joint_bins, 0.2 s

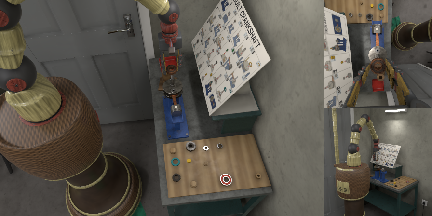R joints -1 18 31 92 -1 40 -72, 592 10 302, -1 -1 -100, -96 29 1, 50. Torso joints 375. Base. Camera 302 -709 1096, 17 55 -82, 92 -39 -7

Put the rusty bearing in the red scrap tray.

115 137 127 119 128 130 141 85 128 128 128 128
